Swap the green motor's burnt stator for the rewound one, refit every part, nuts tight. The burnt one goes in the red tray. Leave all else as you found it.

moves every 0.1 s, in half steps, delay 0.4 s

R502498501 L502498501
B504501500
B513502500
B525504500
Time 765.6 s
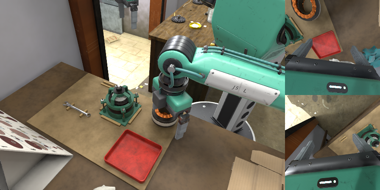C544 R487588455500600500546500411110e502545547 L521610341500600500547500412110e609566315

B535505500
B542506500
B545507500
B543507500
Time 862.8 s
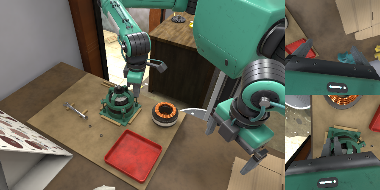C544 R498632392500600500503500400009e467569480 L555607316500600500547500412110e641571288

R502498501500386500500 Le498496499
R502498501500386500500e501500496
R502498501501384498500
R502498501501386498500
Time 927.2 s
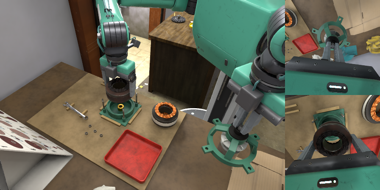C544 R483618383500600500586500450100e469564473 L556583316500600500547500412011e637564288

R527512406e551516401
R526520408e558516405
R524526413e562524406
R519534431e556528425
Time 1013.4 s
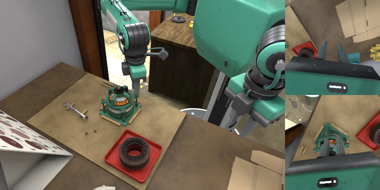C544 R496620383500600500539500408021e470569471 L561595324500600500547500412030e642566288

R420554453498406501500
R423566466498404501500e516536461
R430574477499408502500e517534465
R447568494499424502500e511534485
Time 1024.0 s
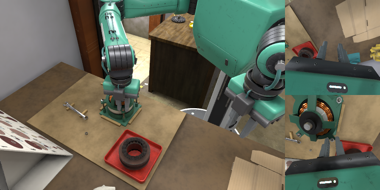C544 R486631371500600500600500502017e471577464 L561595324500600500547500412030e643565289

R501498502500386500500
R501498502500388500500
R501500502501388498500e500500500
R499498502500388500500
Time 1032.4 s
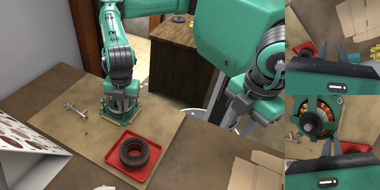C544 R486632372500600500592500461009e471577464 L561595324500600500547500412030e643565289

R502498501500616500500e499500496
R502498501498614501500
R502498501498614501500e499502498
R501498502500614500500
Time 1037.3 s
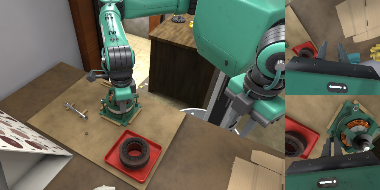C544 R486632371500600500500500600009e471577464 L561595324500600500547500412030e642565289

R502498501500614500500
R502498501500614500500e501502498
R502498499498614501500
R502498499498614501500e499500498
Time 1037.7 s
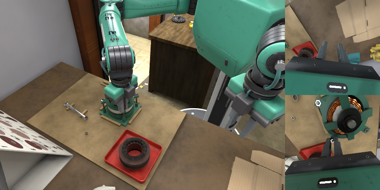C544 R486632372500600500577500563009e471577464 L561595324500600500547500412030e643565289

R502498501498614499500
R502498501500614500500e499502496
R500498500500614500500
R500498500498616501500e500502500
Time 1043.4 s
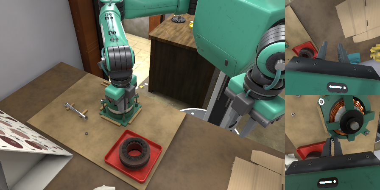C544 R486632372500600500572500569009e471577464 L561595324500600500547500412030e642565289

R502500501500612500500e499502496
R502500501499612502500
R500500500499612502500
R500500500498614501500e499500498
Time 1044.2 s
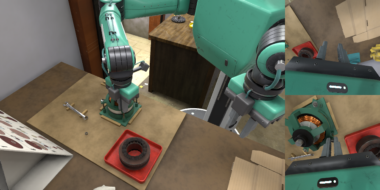C544 R486632372500600501558500418009e471577464 L561595324500600500547500412030e642565289

R499500502499524502500
R501500502498506501500
hold
hold
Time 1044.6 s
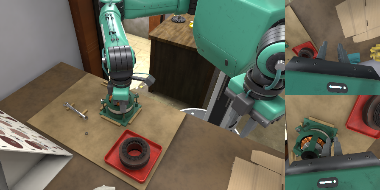C544 R486632371500600500489500401009e471577464 L561595324500600500547500412030e642565289

R499500502500502500510
R499500502500502500509
R501498502
hold
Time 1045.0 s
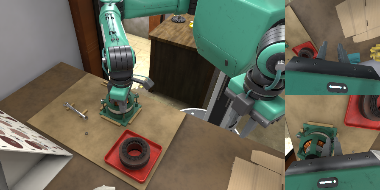C544 R486632371500600500479500402009e471577464 L561595324500600500547500412030e642565289

R502494501500498500500
R501484496500490500500
R500474487500476500500
R483476466500446500500
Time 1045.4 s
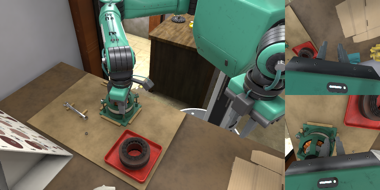C544 R486632371500600500478500402018e471577464 L561595324500600500547500412030e642565289

R463488449500416500500
R446504450500402500500e521502450
R433516459498398499503e519506458
R428524470498396499500e517512463
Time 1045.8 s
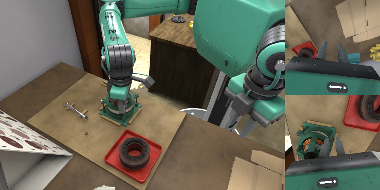C544 R486629369500600500493500400018e473575460 L561595324500600500547500412030e642565289

R425530477500396500500e521520467
R427536486499396502500e518522468
R430540497498398501500e513524479
R440538511498408501500e505520491
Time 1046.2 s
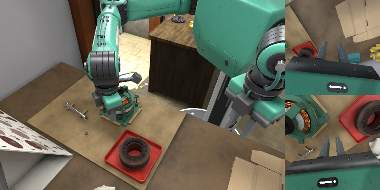C544 R475630359500600500554500416021e476576453 L561595324500600500547500412030e642565289

R458534521499424502500
R475522520499452502500
hold
hold
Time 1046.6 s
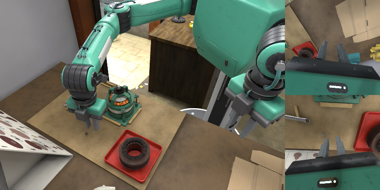C544 R459638355501600500598499479021e479580447 L561595324500600500547500412030e642565289

R501498502500500500500
R501498502
R501504502
R501522504
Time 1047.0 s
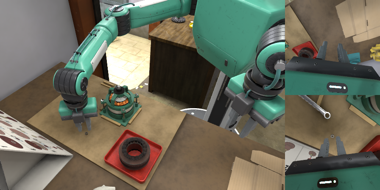C544 R453643358500600500599500517021e479582448 L561595324500600500547500412030e642565289

R500536506
R501532504
R501518504
R501506502
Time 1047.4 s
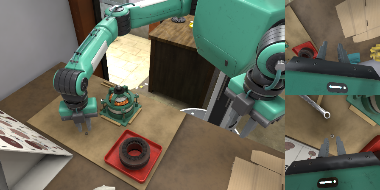C544 R453644358500600500599500517021e479584448 L561595324500600500547500412030e642565289

hold
hold
R501498502500500500479
hold
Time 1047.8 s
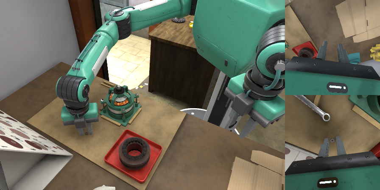C544 R453650358500600500599500517021e479587448 L561595324500600500547500412030e642565289

hold
hold
hold
hold
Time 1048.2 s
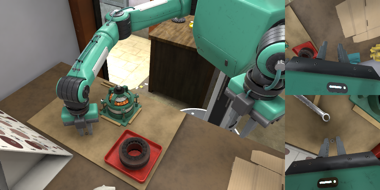C544 R453650358500600500599500517017e479587448 L561595324500600500547500412030e642565289

R496480507500488500500
R493460515500470500500
R493442536498440499500e479466535
R500432556498414499500
R511436574500402500500
R523446582500394500500e466474584
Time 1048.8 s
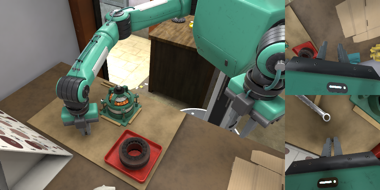C544 R452648359500600500597500523009e478585449 L561595324500600500547500412030e642565289

R535456586501392498500e472478584
R542462588502394499500e478484585
R548472590502392499500e483492585
R553478587501392498500e488490582
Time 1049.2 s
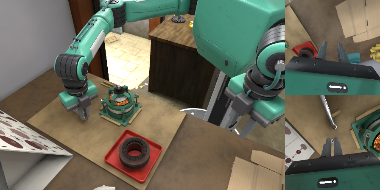C544 R453635372499600499562501578009e470577467 L561595324500600500547500412030e643565289

R563488582501394498500
R568496573501398498500
R561508548502414499500
R549516523502436499500
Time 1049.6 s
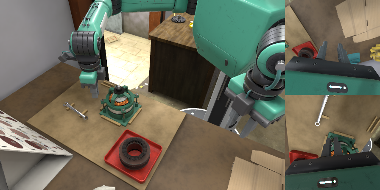C544 R462627390500600500484500599009e466574487 L561595324500600500547500412030e643565289

R529512509501466498500
hold
hold
hold
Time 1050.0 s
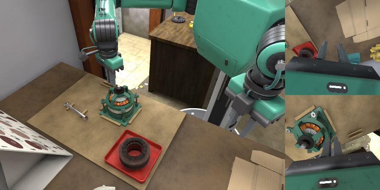C544 R475627403500600500424500565009e466575496 L561595324500600500547500412030e643565289

R501502502
R499506502
R499506502
R501506502
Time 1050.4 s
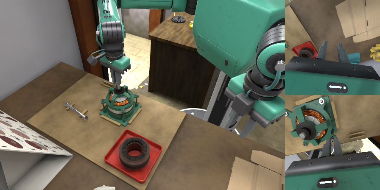C544 R478628403500600500418500557009e466576496 L561595324500600500547500412030e643565289

R501508502e498500499
R501512504
hold
hold
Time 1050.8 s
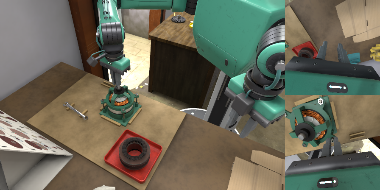C544 R477630403500600500418500558009e466577496 L561595324500600500547500412030e643565289

hold
R503502505500548500500
R503502505500596500500
R503502505500614500500e499498496
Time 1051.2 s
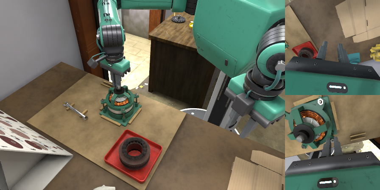C544 R477631403500600500418500558009e466577496 L561595324500600500547500412030e643565289

R503502505502616501500
R503502505502616501500
R503502505500614500500
R503502505500616500500e499500498
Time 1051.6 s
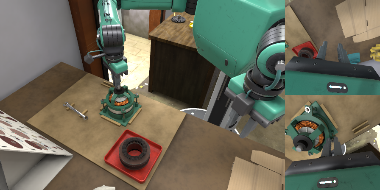C544 R477631403500600499462501593009e466577496 L561595324500600500547500412030e643565289

R503502505500616500500
R503502505500616500500
R503502505500616500500e499500496
R503502505500614500500
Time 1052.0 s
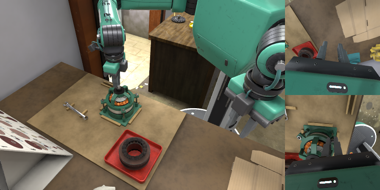C544 R477631403500600499547501588009e466577496 L561595324500600500547500412030e643565289

R503502505500616500500
R503502505501616498500e499502498
R503502505501616498500
R503502505500616500500
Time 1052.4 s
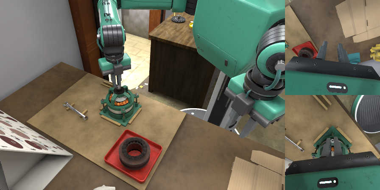C544 R477632403500600499598501520009e466577496 L561595324500600500547500412030e643565289

R503502505500618500500
R503502505500616500500e499498496
R503502505500616500500
R503500505500616500500
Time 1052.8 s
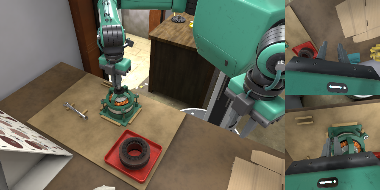C544 R477632403500600499578500438009e466577496 L561595324500600500547500412030e643565289

R503498505501618498500
R503496505501616498500e500498494
R503496505500616500500
R503494505500620500500
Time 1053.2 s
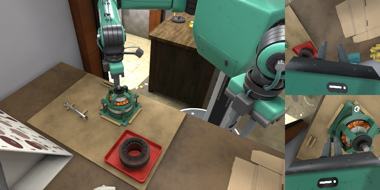C544 R477632403499600499502499400009e466577497 L561595324500600500547500412030e643565289

R503492505500610500500e499498496
R503492505500568500500e501492498
hold
hold
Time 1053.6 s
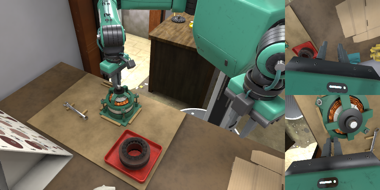C544 R477632403500600499424500435009e466578497 L561595324500600500547500412030e643565289

hold
R501498502
hold
hold
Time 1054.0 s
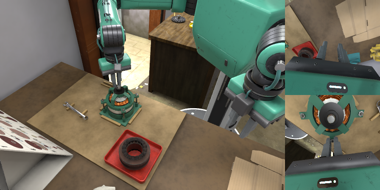C544 R477632403500600499408500461009e466577497 L561595324500600500547500412030e643565289

hold
hold
hold
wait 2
R501498502500500500510
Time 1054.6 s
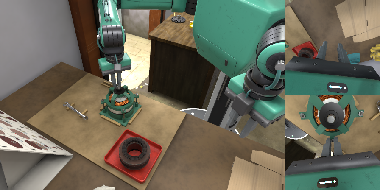C544 R477632403500600499408500461009e466577496 L561595324500600500547500412030e643565289

R501498502500500500508
hold
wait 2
R501496504500494500500
R501492504500480500500
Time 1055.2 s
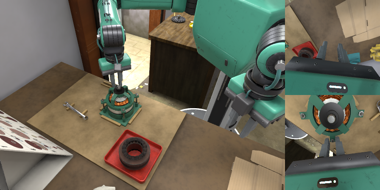C544 R477632403500600500408500461017e466577496 L561595324500600500547500412030e643565289

R501494504500442500500
R501498502500404500500
R501500502500390500500e499500498
R501498502500388500500
R501498502500386500500
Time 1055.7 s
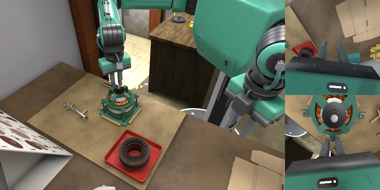C544 R477631403500600500419500442017e466577496 L561595324500600500547500412030e643565289

R501500502501386498500e499502498
R501500502500388500500
R499498502500388500500
R501498502500388500500e499498498
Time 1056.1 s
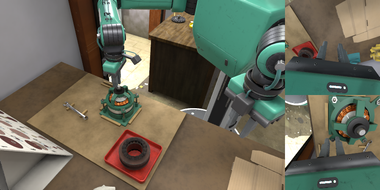C544 R478631403500600500480500402017e466577496 L561595324500600500547500412030e643565289

R501500502500388500500
R501500502500388500500
R501500502500388500500e499500498
R499498502500388500500
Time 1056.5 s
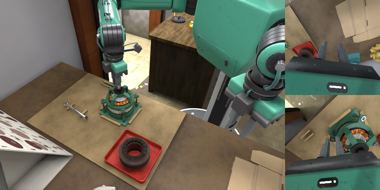C544 R478631403500600500569500428017e466577496 L561595324500600500547500412030e643565289

R499498502500386500500
R501498502500388500500e499500498
R501498504500388500500
R501498504500388500500
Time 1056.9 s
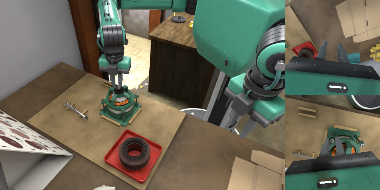C544 R478631403500600500600500506017e466577496 L561595324500600500547500412030e643565289

R501500502500388500500e499500498
R501500502500388500500
R501498502500388500500
R501500502501386498500e499500498
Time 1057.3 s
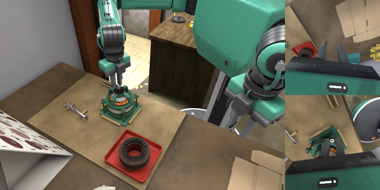C544 R478631404500600500561500579017e466577496 L561595324500600500547500412030e643565289

R499500502501388498500
R499498502498388499500
R501498502498398499492e499500502
R501498502500438500500
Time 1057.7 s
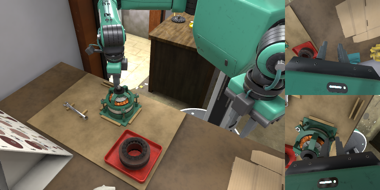C544 R478632404500600500480500598017e466577496 L561595324500600500547500412030e643565289

R501498502500488500500
R501498502500548500497
R501498502499594502500
R501498502499610502500e498498499
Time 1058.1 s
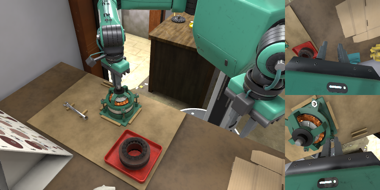C544 R478632403500600500422500562010e466577496 L561595324500600500547500412030e643565289

R501498502500614500500
R501498504500614500500
R501498504500614500500e499498498
R501498504500614500500
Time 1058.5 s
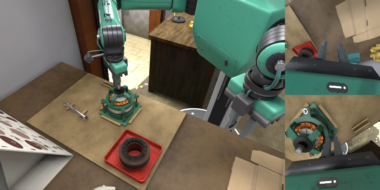C544 R478632403500600500468500595009e466577496 L561595324500600500547500412030e643565289

R501498504502614501500
R501498504502614501500
R501498504500614500500e499496498
R501498504500614500500
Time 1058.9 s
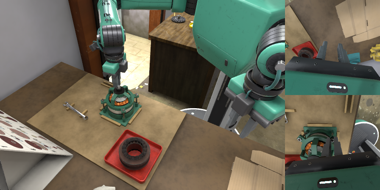C544 R478632403500600499552501585009e466577497 L561595324500600500547500412030e643565289

R501498504502614501500
R503498505502616501500
R503498505500614500500e499496498
R503498505500614500500
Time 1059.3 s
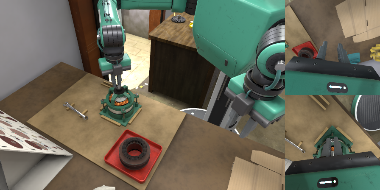C544 R477632403500600499599500515009e466577496 L561595324500600500547500412030e643565289

R503498505500612500500
R503498505500614500500
R503498505500616500500e499498498
R503498505500616500500
